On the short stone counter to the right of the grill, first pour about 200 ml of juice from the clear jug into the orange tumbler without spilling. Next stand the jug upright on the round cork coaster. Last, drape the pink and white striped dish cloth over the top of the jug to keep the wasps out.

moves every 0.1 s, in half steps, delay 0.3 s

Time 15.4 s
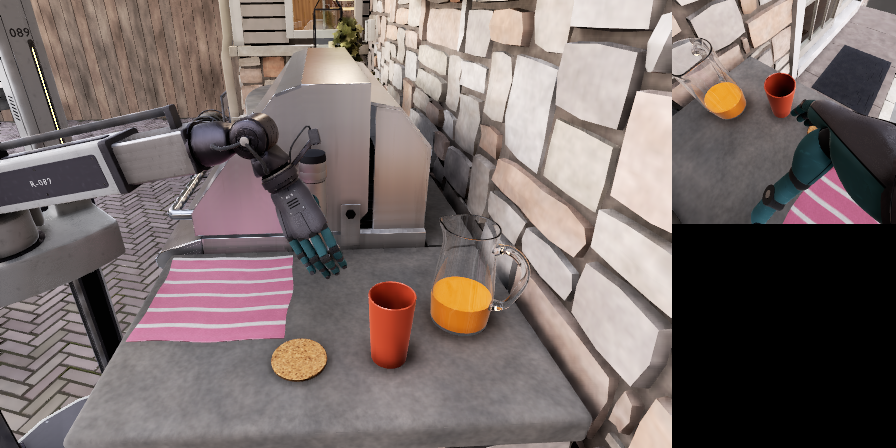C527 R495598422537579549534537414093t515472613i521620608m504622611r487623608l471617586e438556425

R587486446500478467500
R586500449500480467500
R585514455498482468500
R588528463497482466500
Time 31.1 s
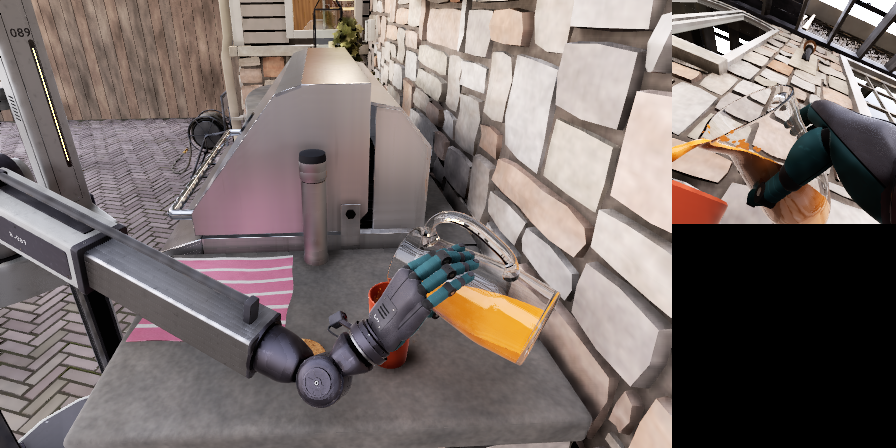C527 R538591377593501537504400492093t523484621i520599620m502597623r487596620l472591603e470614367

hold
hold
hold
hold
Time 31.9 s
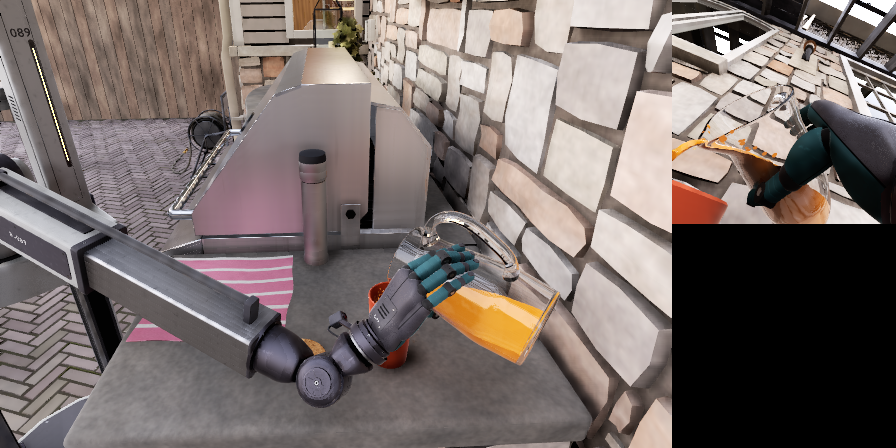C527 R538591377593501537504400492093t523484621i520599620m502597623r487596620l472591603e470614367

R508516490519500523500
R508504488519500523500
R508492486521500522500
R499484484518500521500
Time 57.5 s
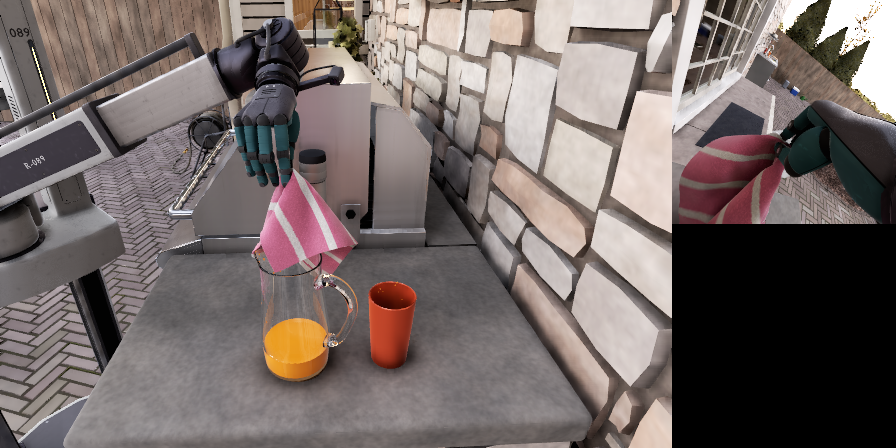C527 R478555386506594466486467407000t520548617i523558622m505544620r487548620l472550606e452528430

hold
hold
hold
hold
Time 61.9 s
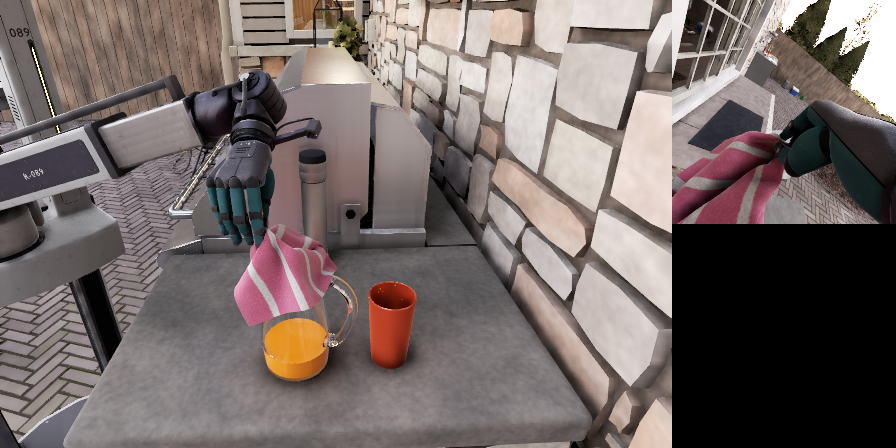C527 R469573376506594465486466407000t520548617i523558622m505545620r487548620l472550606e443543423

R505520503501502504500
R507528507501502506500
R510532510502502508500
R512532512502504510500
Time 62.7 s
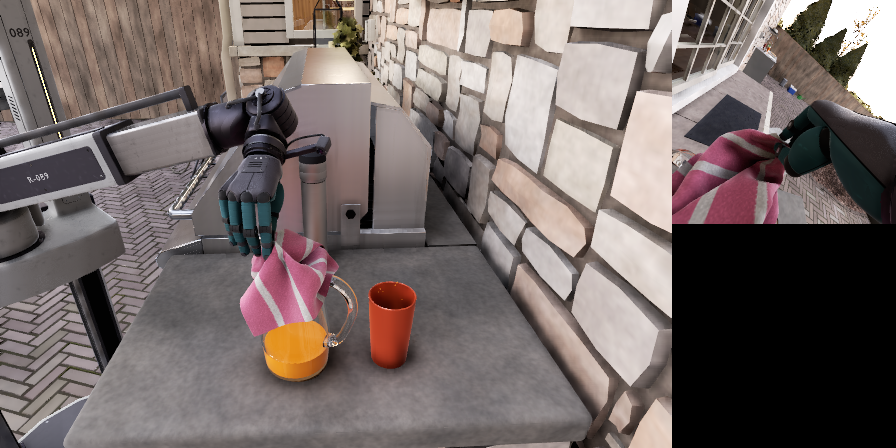C527 R471580379499594466486466407000t520548617i523559622m505545620r487548620l472550606e448549425

R513514516501502506500
R508508509501500504500
hold
hold
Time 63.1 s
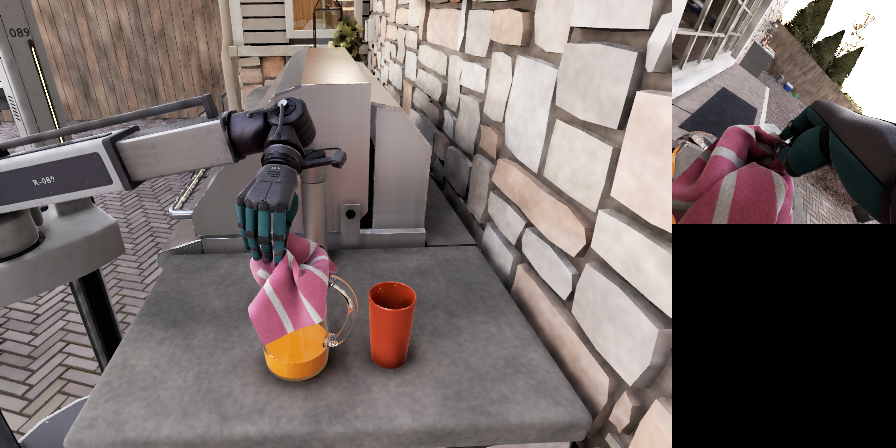C527 R474585384491594467486466407000t520548617i523559622m505545620r487548620l472550606e455553428

hold
hold
hold
hold
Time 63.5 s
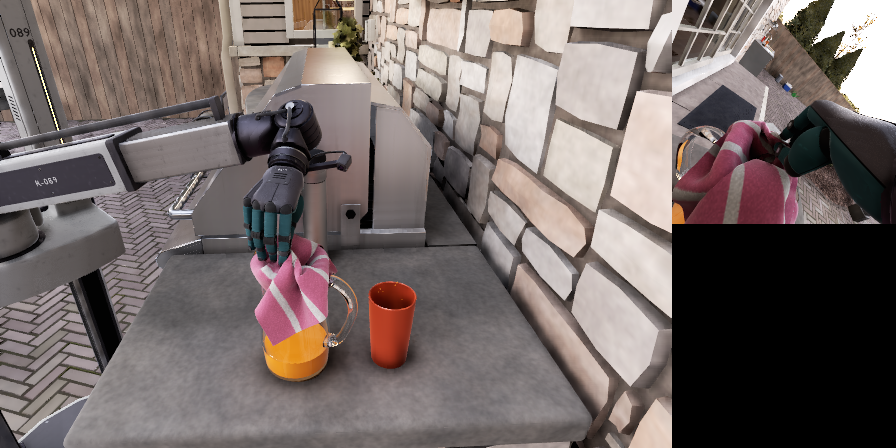C527 R475586385490594467486466407000t520548617i523559622m505545620r487548620l472550606e456553429

hold
hold
hold
R506500501504500499500
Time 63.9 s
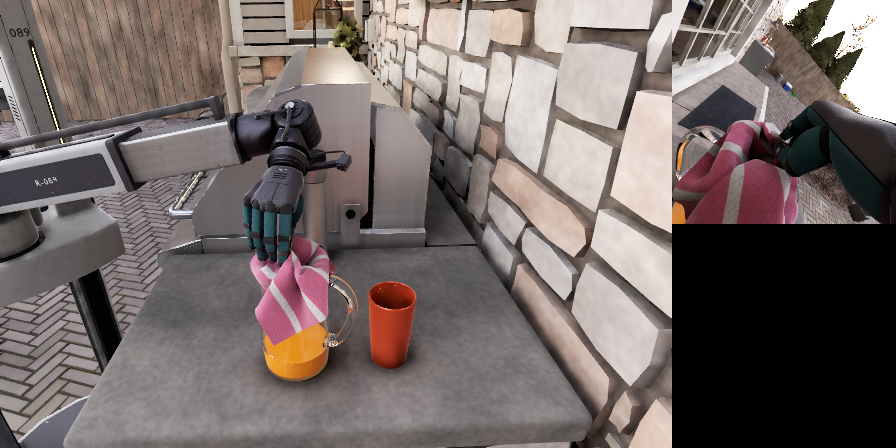C527 R475586385490594467486466407000t520548617i523559622m505545620r487548620l472550606e456553429

R511502504508500498500
R511506506510500498500
R509510504510500500500
R507512503510500500500
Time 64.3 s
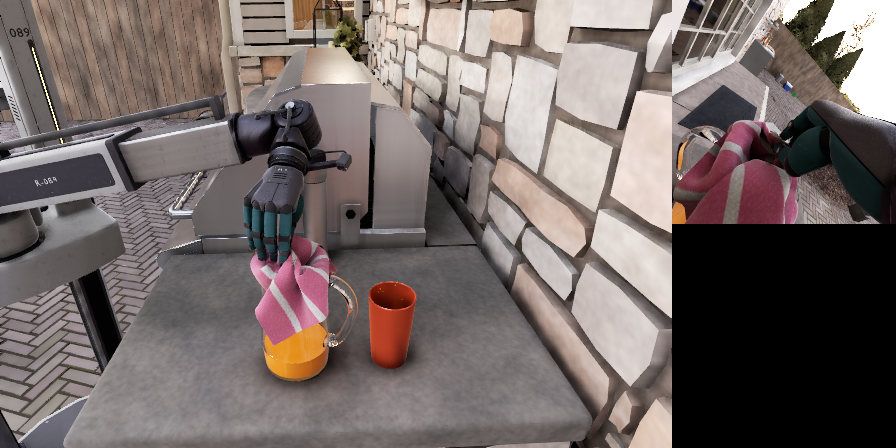C527 R476586385490594468486467407000t520548617i523559622m505545620r487548620l472550606e456553429

R504512501510500498500t501527482i496471487
R502508500t499518490i497477491m499501499r500504501l499504501
Rt497498500i498494498m499512502r500513501l500508501
Rt496483505i499506501m499518503r500516500l499514502
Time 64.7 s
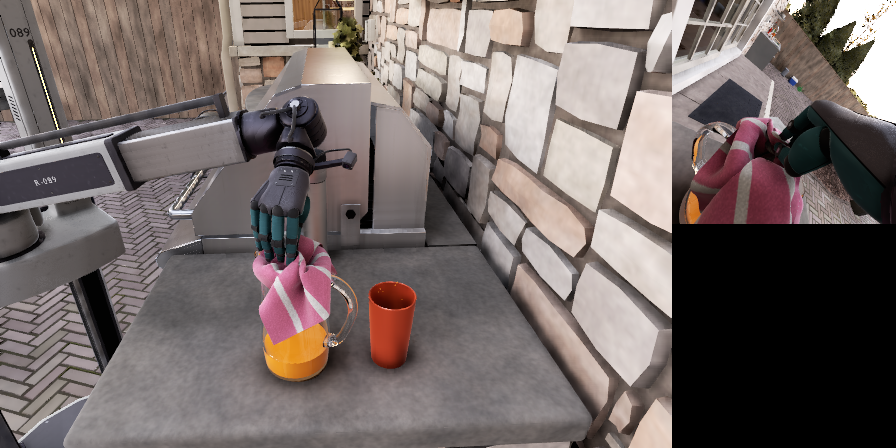C527 R478588387490596475486473405000t520548617i523559622m505545620r487548620l472550606e458552428

Rt496479506i500507501l500513501
Rt496478505i500508501m500519503r500507499l500508500
Rt498491501i500504500m500508501r500504499l501505500
Rt500499500m500503500l501504500
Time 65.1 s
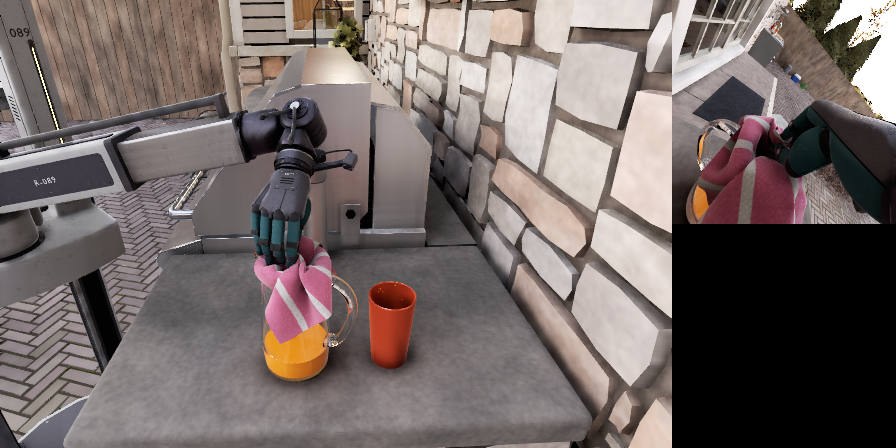C527 R478589388491597477486476404000t518545618i521560622m504552620r487558620l472557607e458552428

Ri500499500
Rl500501500
Rt500501500
hold
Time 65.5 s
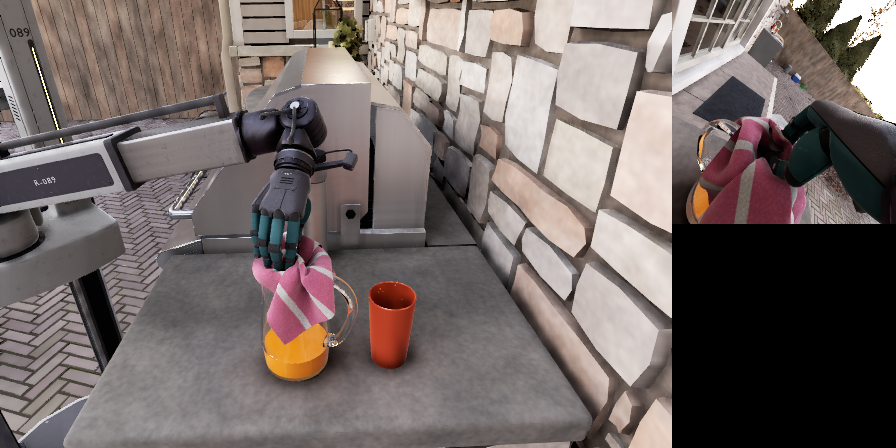C527 R478589388491597477486476404025t515527622i521567623m504568623r487566619l472567608e458552428

hold
hold
R495494497
R491486498
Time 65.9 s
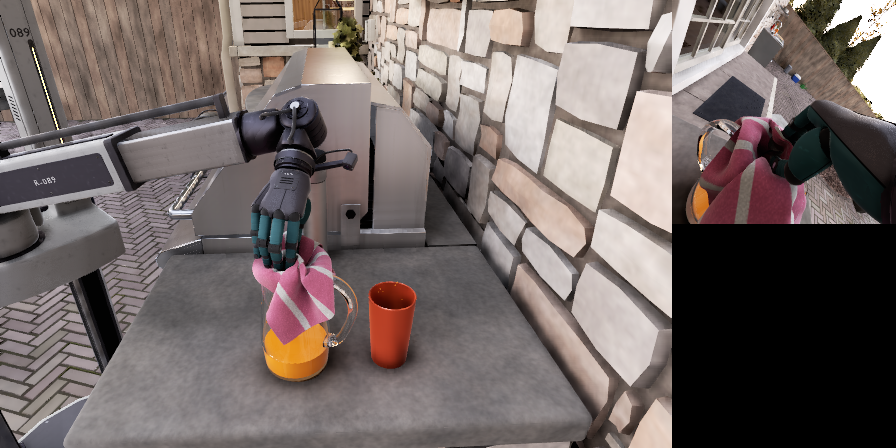C527 R478589387491597477486476404022t515529622i521566623m504566623r487566619l472568608e458552428

R489480498
R492478500
R494476499
R496474499t500499500i500502500m500501500r500502500l500502500
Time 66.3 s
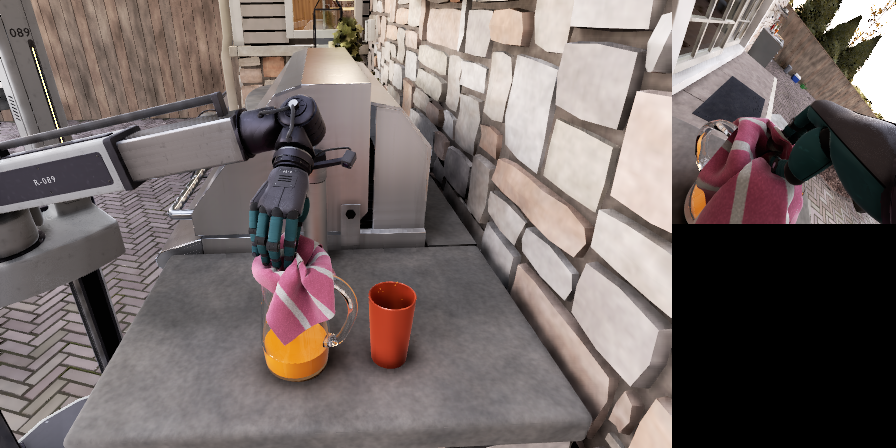C527 R477587387491597477486476404022t515529622i521566623m504566623r487566619l472568608e458551428

R496466501502500500500t500495500i500505500m500505500r500505500l500505500
R497456505502498498500t500492500i500509500m500508500r500509500l500508499
R499444506505492493500t500489500i500510500m500511500r500510500l500510499
R500436510506486489500t500489500i500511500m500511500r500511500l501509498
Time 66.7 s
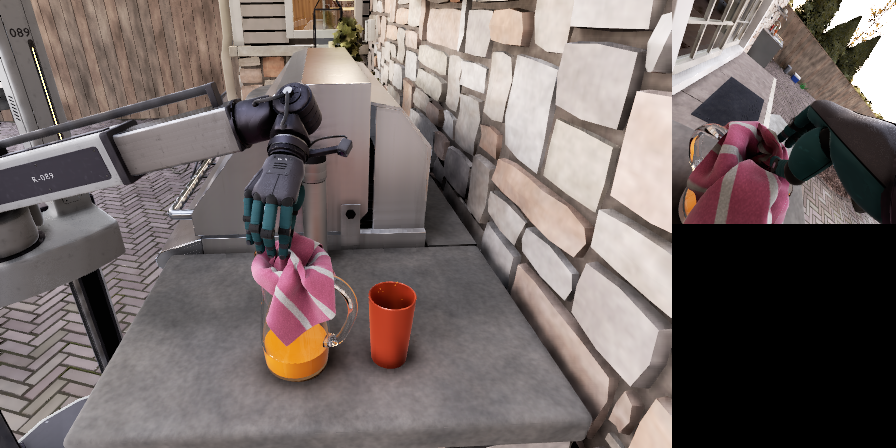C527 R476582388491597477486476404023t515529622i521566623m504567623r487567619l472569608e456547428

R500428520507482484500t500488500i500511500m500511500r500511500l501509498
R502422530509478482500t500488500i500511500m500511500r500511500l500509498
R506428542509482484500t500490500i500509499m500509500r500509500l499508498
R509440549508488488500l499507498
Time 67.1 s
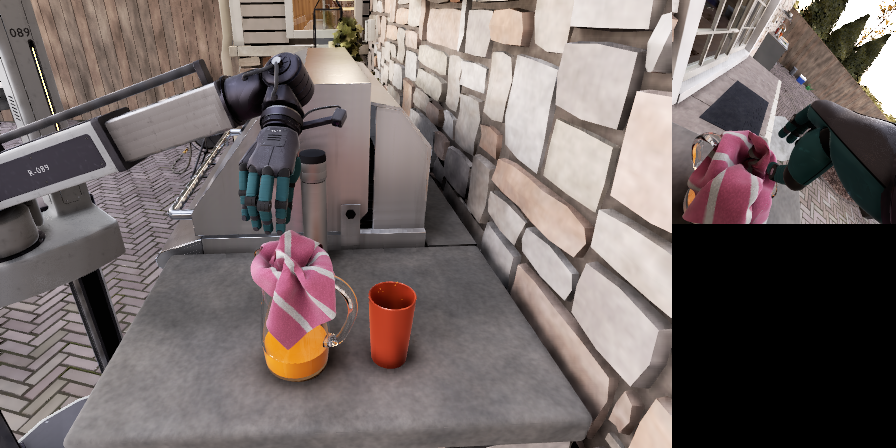C527 R476571390497598480490479403044t515518622i521577623m504578623r487578619l472579607e453536429

R509456549505492493500
R509466545
R507478535502498498500
R505486524
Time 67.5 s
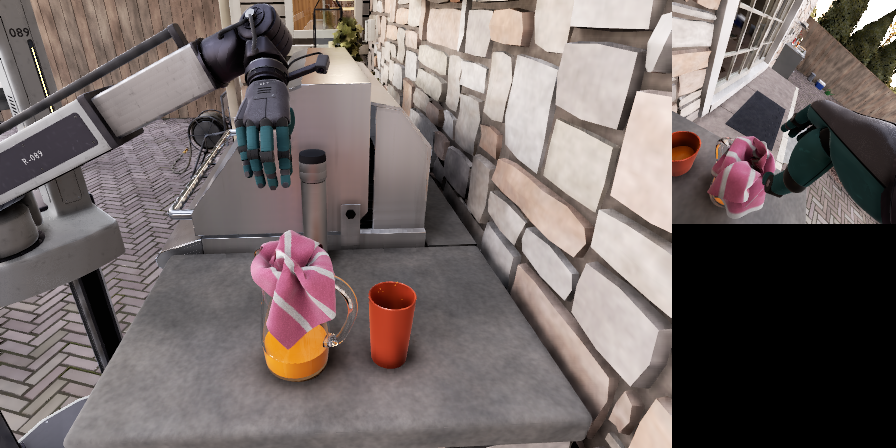C527 R477556399510598486501486401068t515506622i521589623m504589623r487589619l472589604e446522434

R502494512
hold
hold
hold
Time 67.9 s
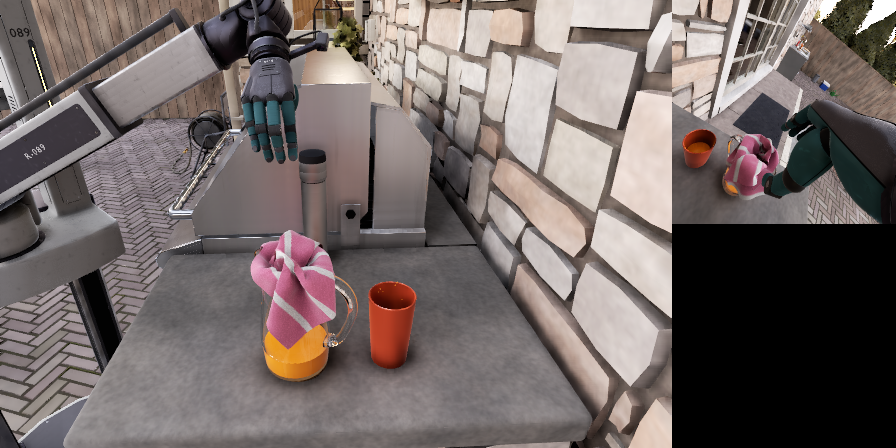C527 R479551408512598487503487401070t515505622i521590623m504590623r487590619l472591604e446517441

hold
hold
R501500496
hold
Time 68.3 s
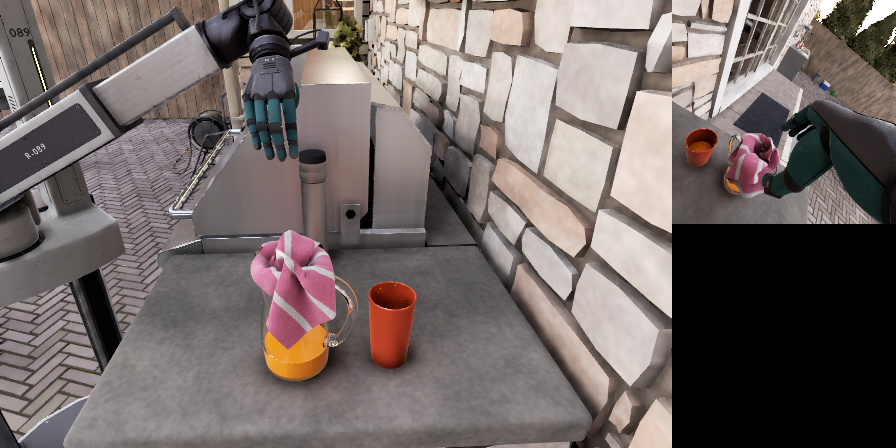C527 R479551408512598487503487401070t515505622i521590623m504590623r487590619l472591604e446517441

hold
R499500496
hold
hold
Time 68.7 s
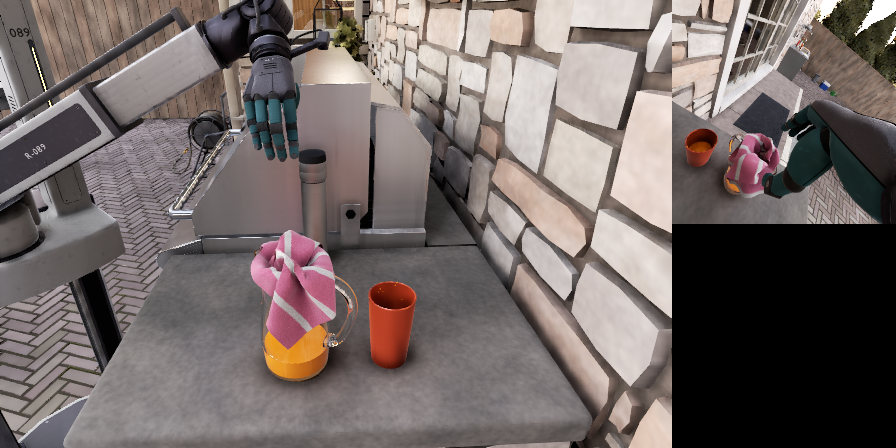C527 R479551408512598487503487401070t515505622i521590623m504590623r487590619l472591604e446517441

hold
hold
hold
hold
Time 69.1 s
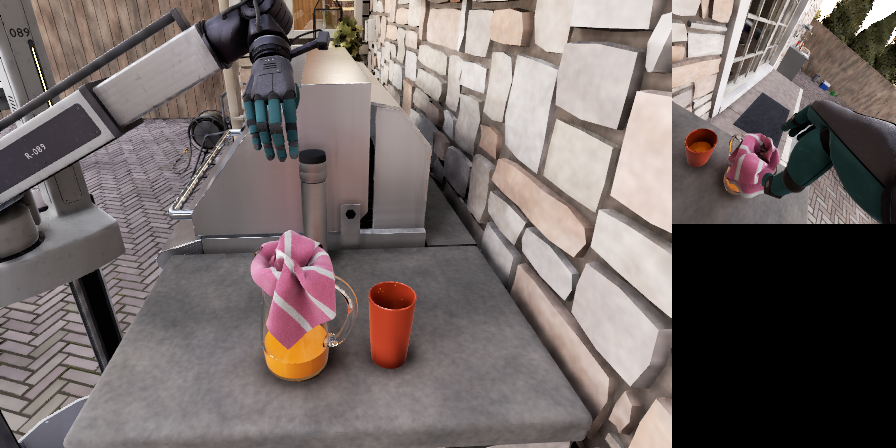C527 R479551408512598487503487401070t515505622i521590623m504590623r487590619l472591604e446517441

hold
hold
hold
hold
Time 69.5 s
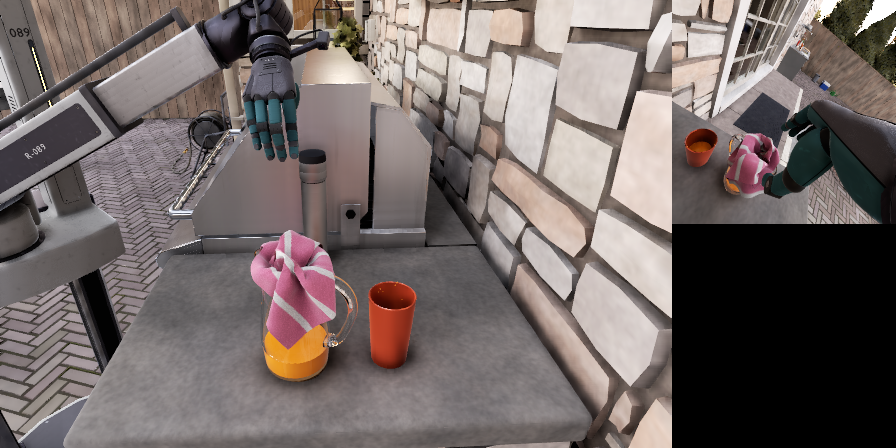C527 R479551408512598487503487401070t515505622i521590623m504590623r487590619l472591604e446517441

hold
hold
hold
hold
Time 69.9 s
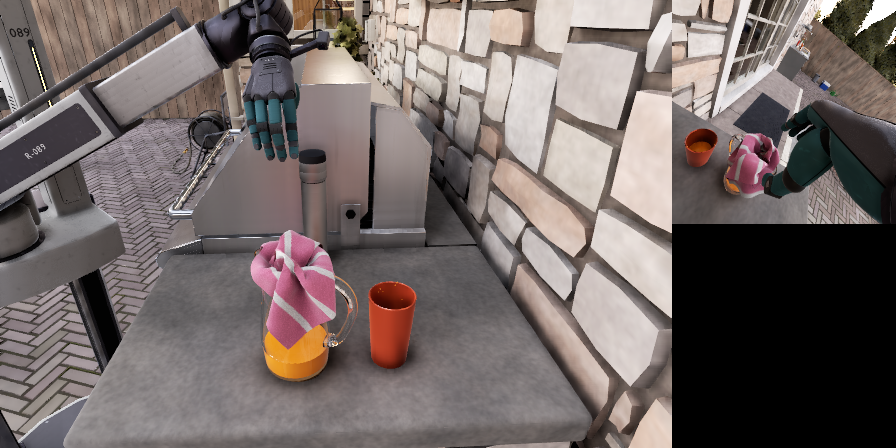C527 R479551408512598487503487401070t515505622i521590623m504590623r487590619l472591604e446517441

hold
hold
hold
hold
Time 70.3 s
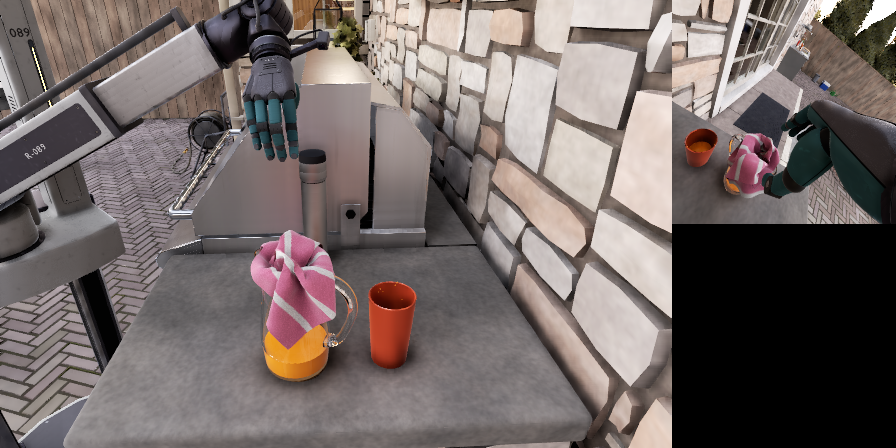C527 R479551408512598487503487401070t515505622i521590623m504590623r487590619l472591604e446517441

hold
hold
hold
hold
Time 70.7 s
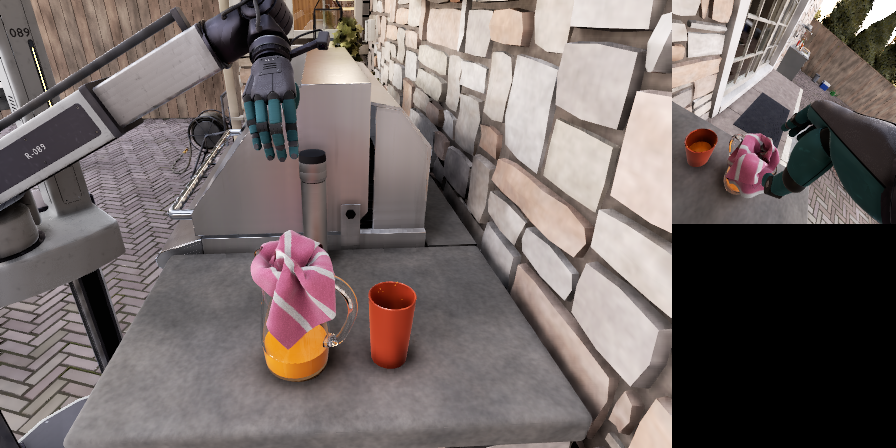C527 R479551408512598487503487401070t515505622i521590623m504590623r487590619l472591604e446517441

hold
hold
hold
hold
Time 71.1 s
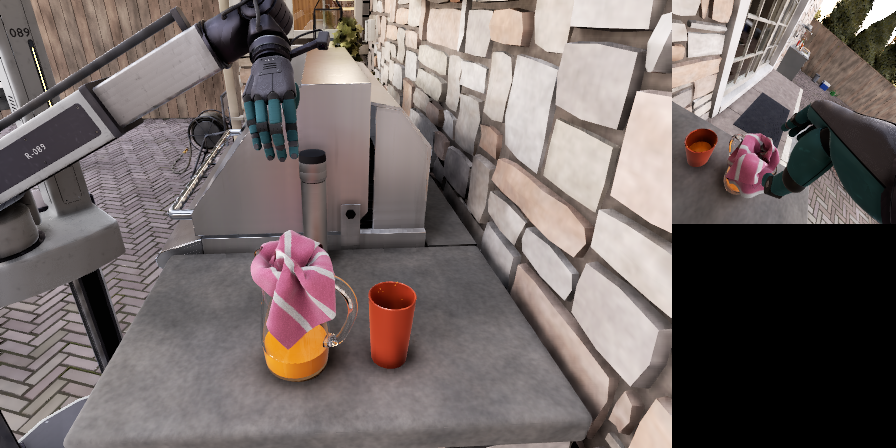C527 R479551408512598487503487401070t515505622i521590623m504590623r487590619l472591604e446517441

hold
hold
hold
hold
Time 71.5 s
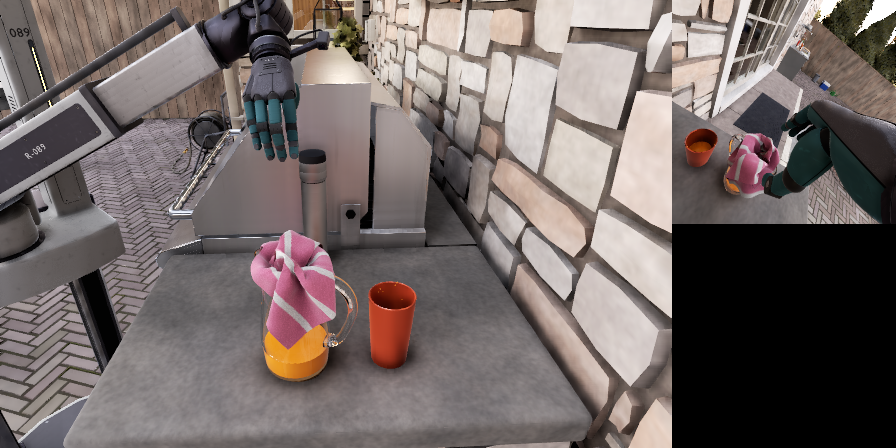C527 R479551408512598487503487401070t515505622i521590623m504590623r487590619l472591604e446517441

hold
hold
hold
hold
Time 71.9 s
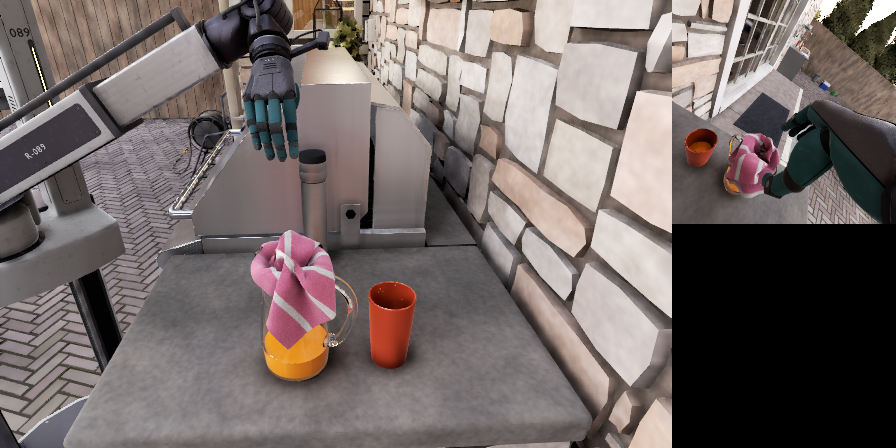C527 R479551408512598487503487401070t515505622i521590623m504590623r487590619l472591604e446517441

done
